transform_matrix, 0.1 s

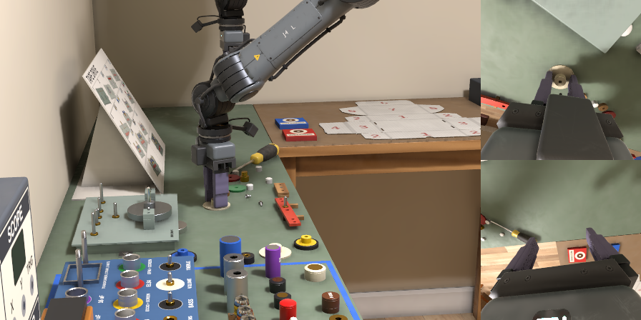R 138 -223 180, 1 3 -100, 6 -100 -3, 94. L 206 274 18, 0 0 -100, 35 -94 0, 34. Base. Camera 267 1793 526, -7 -96 -27, -100 8 -2
right matrix: 0.998 0.064 0.013 0.138 0.063 -0.998 0.028 -0.223 0.015 -0.027 -1.000 0.180; gripper: 0.094
left matrix: 0.937 0.350 0.002 0.206 0.350 -0.937 0.000 0.274 0.002 0.000 -1.000 0.018; gripper: 0.034
base: 0.000 0.000 0.000

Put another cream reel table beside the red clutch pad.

left matrix: 0.937 0.349 0.002 0.206 0.349 -0.937 0.001 0.274 0.002 0.000 -1.000 0.017; gripper: 0.000
